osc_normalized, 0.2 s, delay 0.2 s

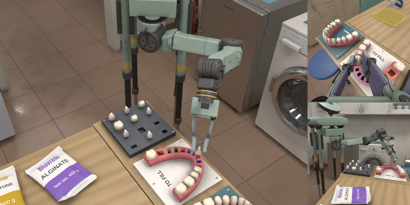R 859 199 101, 72 -9 -68, -12 -99 0, 20. Base. Camera 1604 106 933, -75 -5 -66, -8 100 1

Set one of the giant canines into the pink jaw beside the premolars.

[0.003, 0.002, -0.032, 0.000, 0.000, 0.000, 0.99, 0.000, 0.000, 0.000]
